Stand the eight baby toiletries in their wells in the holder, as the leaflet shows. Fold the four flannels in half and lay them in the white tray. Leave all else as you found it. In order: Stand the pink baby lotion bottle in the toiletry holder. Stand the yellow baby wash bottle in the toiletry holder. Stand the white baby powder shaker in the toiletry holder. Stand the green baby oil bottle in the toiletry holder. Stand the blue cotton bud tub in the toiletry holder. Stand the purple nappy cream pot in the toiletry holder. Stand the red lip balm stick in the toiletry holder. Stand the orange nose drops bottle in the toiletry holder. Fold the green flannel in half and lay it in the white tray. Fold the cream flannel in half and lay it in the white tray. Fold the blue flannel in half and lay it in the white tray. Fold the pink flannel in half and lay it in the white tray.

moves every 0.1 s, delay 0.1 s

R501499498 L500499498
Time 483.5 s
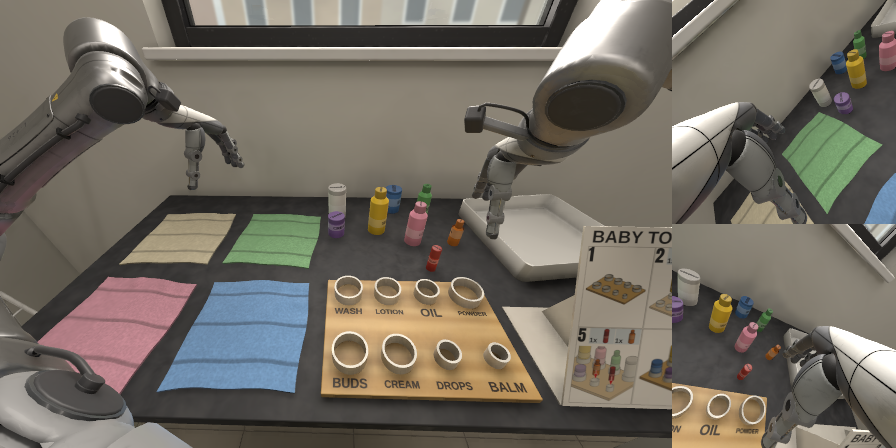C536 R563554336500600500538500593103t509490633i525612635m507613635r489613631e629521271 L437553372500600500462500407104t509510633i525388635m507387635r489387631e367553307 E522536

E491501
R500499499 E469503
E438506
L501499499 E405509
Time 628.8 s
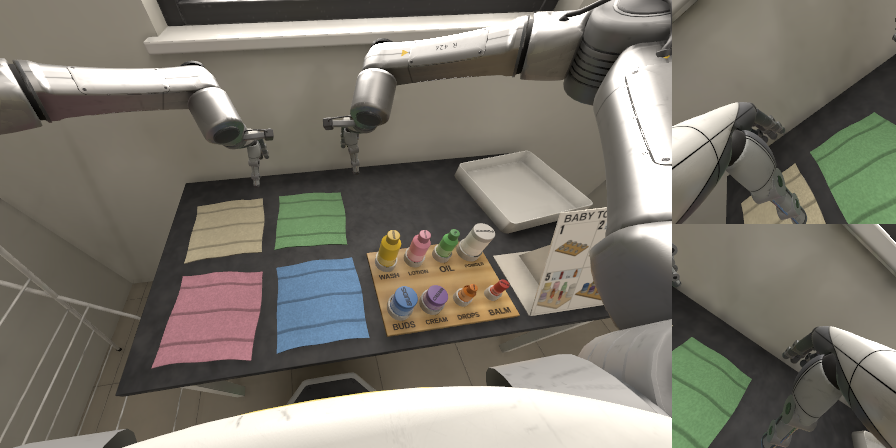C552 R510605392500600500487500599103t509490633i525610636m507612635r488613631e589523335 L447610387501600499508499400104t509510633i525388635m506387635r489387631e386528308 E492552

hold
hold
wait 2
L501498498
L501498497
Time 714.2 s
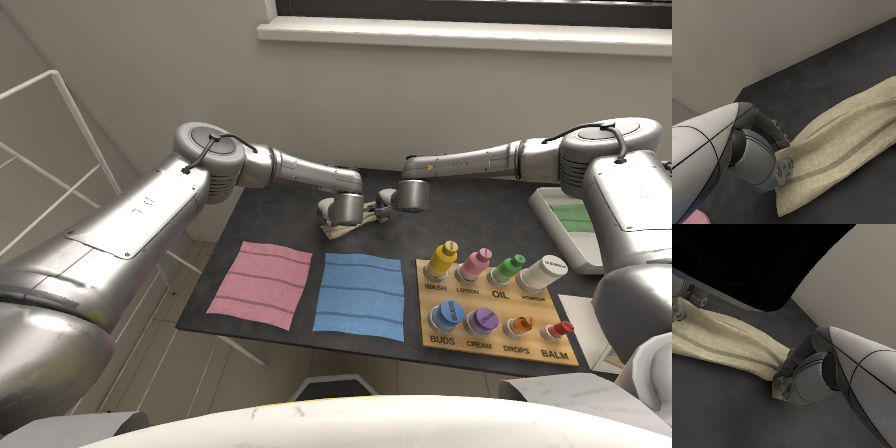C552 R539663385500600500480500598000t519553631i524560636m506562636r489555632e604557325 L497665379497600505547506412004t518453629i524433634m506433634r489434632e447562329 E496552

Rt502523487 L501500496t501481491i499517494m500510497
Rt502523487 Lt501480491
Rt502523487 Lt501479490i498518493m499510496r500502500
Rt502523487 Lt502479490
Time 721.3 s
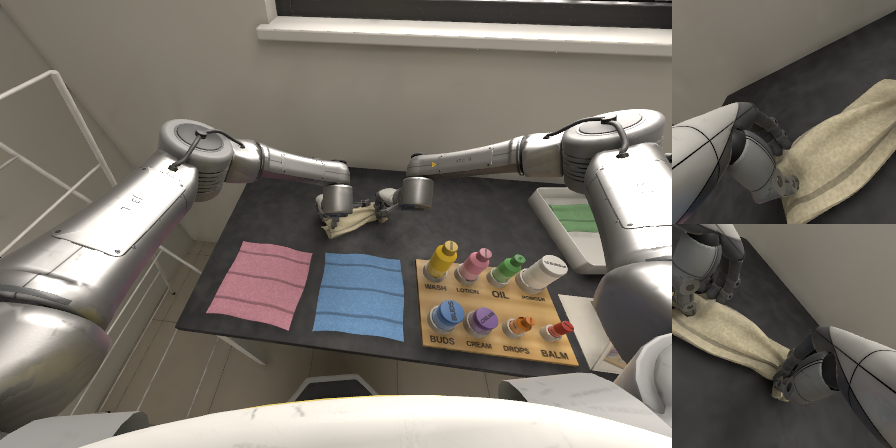C552 R539663385500600500467500594000t519553631i524560636m506562636r489555632e603555326 L495665384500600500535500406041t514478634i525421635m506421635r489425631e442561329 E496552

Rt502523487 L498500501i500499500m500498500
Rt502523487 Lt499504500i500499500r500498500
Rt502523487 L499499499t501490500i500504500m500502500r500503500
Rt502523487 Lt502478498i499509499m500505499
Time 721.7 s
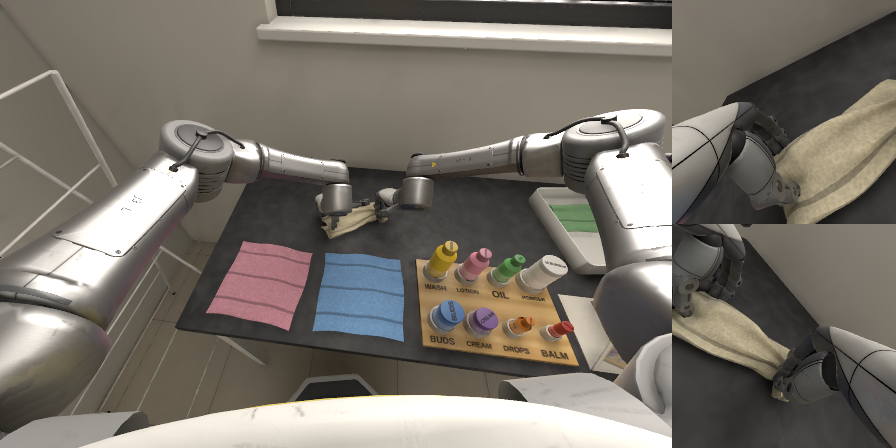C552 R539663385501600500467500594000t519553631i524560636m506562636r489555632e603555326 L495665384500600500535500406047t513483633i525419635m506419635r489421631e442561329 E496552

Rt502523487 Lt503469494i499514498m500508498
Rt502523487 Lt502477495r500502500
Rt502523487 Lt500492499m500505500r500505500
Rt502523487 Lt498500501i500502500m500504500r500506500
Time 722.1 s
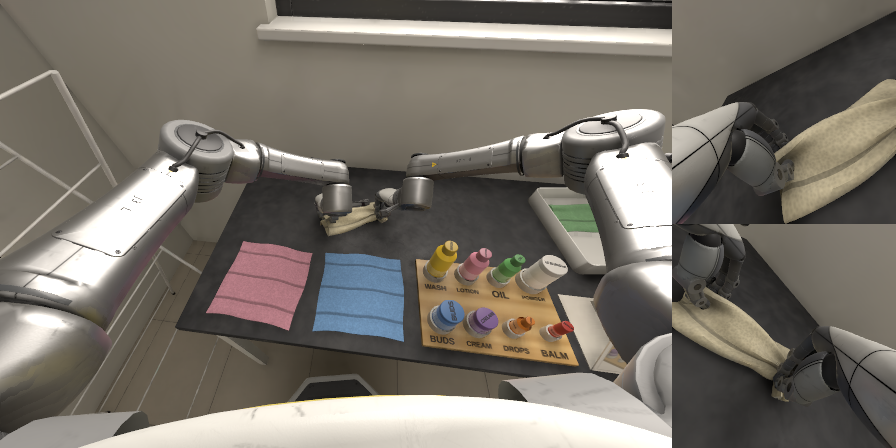C552 R539663385501600500467501594000t519553631i524560636m506562636r489555632e603555326 L495665384500600500535500406011t518457630i524432633m506428634r489426631e442561329 E496552

Rt502523487 Lt498504503i500500501m500503501r500506500
Rt502523487 Lt498504502r500504500
Rt502523487 Lt498504502r500504500
Rt502523487 Lt499503501m500502500r500504500
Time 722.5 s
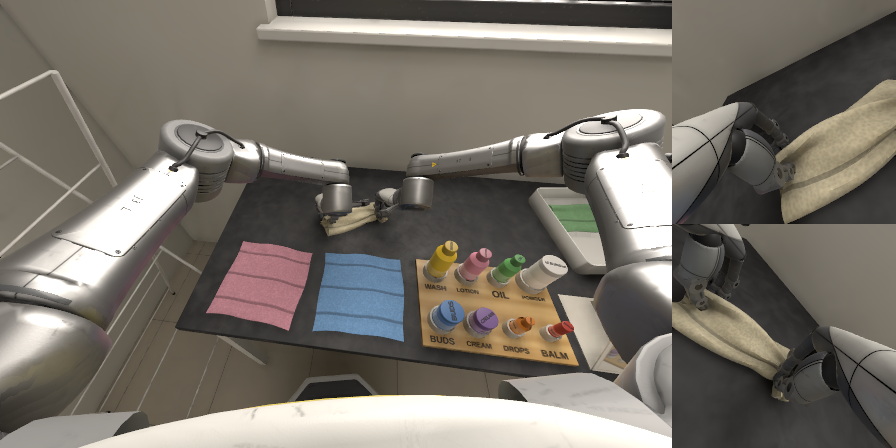C552 R539663385501600500467500594000t519553631i524560636m506562636r489555632e603555326 L495665385500600500535500406013t517460632i524432634m506430635r489432631e442561329 E496552

Rt502523487 Lt499502501
Rt502523487 Lt499503501
Rt502523487 Lt499504501
Rt502523487 Lt499504501i501499501
Rt502523487 Lt499504501m500500501
Rt502523487 Lr500501500
Rt502523487
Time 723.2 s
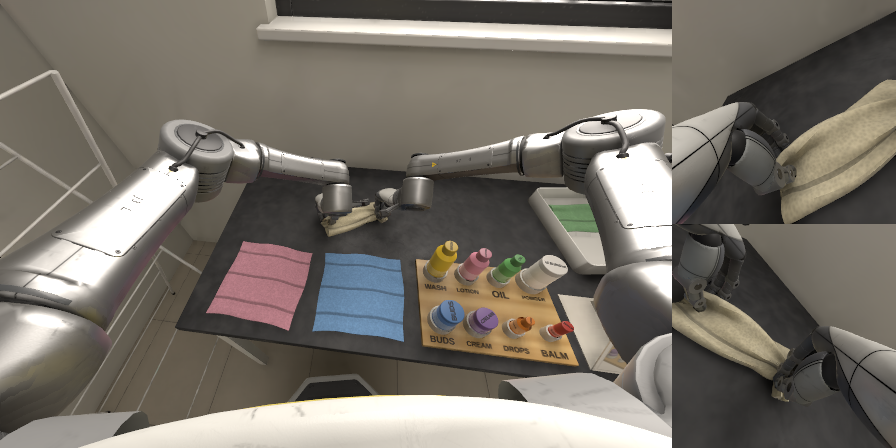C552 R539663385500600500467500594000t519553631i524560636m506562636r489555632e603555326 L495665385500600500535500406017t516464633i525431635m506431635r489435631e442561329 E496552

Rt502523487 Lm500501500
Rt502523487 L499499499t499504501i500499500m500499500r500499500
Rt502523487 L499499500t498508501i500495500m500495500r500493500
Rt502523487 L498500501t498513501i500490500m500490500r500486500
Rt502523487 L498500502t498513500i500490500m500490500r500486500
Rt502523487 L498499502t498512500m500493500r500490500
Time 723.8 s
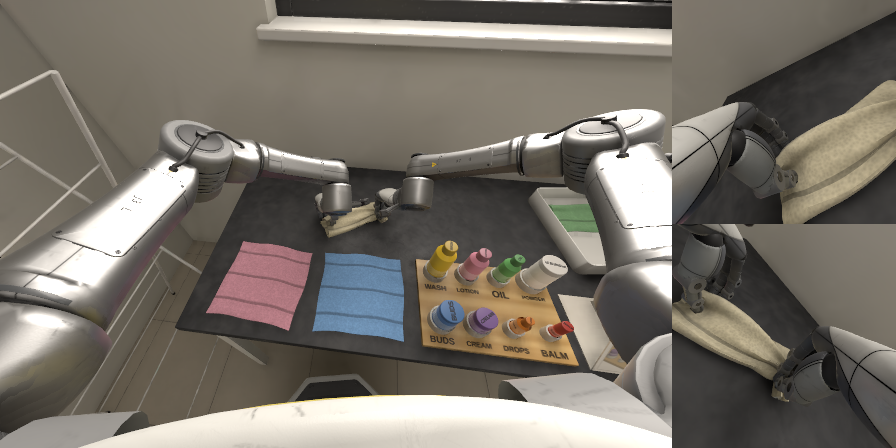C552 R539663385500600500467500594000t519553631i524560636m506562636r489555632e603555326 L495665386500600500535500406038t514475634i525420635m506421635r489421631e442561329 E496552

Rt502523487 L498499501t498510500
Rt502523487 L498499501t499508500
Rt502523487 L498499501t499506500
Rt502523487 L498500501
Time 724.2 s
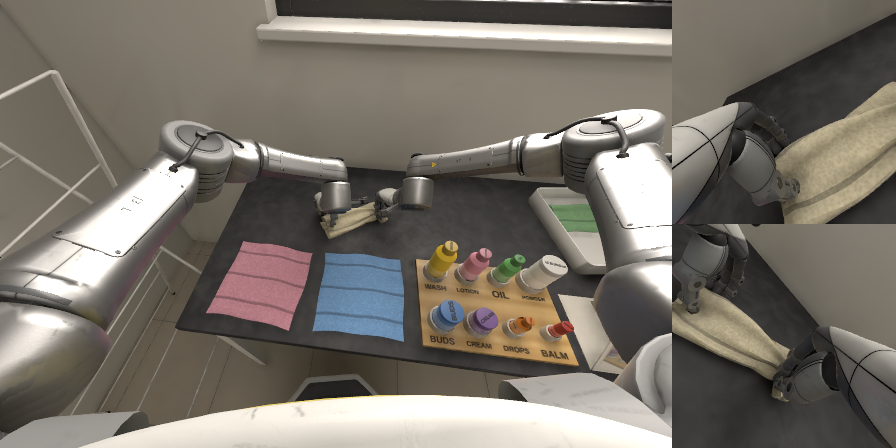C552 R539663385500600500467500594000t519553631i524560636m506562636r489555632e603555326 L494665387500600500535500406047t513482634i525419635m506419636r489418631e442561329 E496552

Rt502523487 L498500502
Rt502523487 L498498501t500501501
Rt502523487 L498496501t500499501
Rt502523487 L498494501t500498501
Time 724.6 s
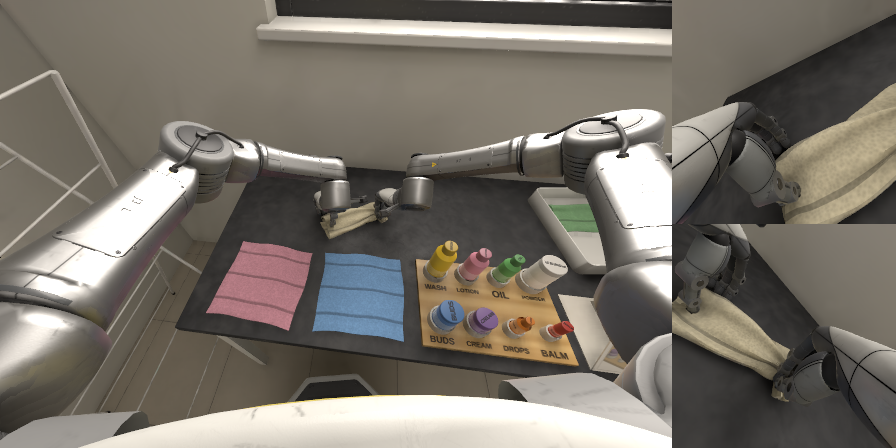C552 R539663385500600500467500594000t519553631i524560636m506562636r489555632e603555326 L494664388500600500535500406049t513484634i525419635m506419636r489418631e441561329 E496552

Rt502523487 L498491501t500497500
Rt502523487 L498489501t501497500
Rt502523487 L498487501
Rt502523487 L498486501t500498500
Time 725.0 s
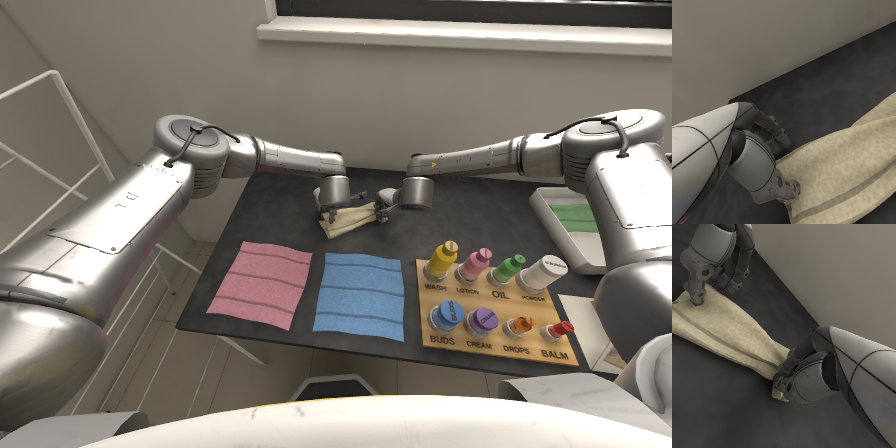C552 R539663385500600500467500594000t519553631i524560636m506562636r489555632e603555326 L493659389500600500535500406046t513481635i525419635m506419636r489418631e440558330 E496552

Rt502523487 L499487501
Rt502523487 L499489501
Rt502523487 L498491501
Rt502523487 L498494500
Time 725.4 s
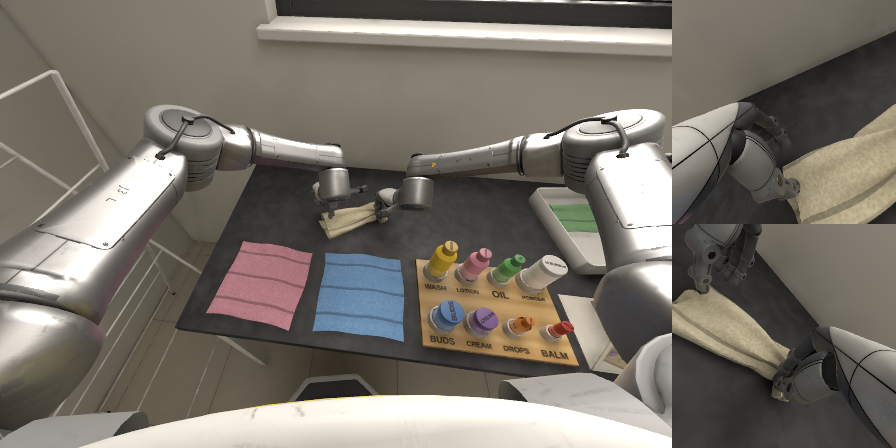C552 R539663385500600500467500594000t519553631i524560636m506562636r489555632e603555326 L493656390500600500535500406045t513480635i525419635m506419636r489418631e439555330 E496552

Rt502523487
Rt502523487 L499499499
Rt502523487
Rt502523487
Rt502523487 L500499499500501500500i500499500
Rt502523487 L501500498500502500500
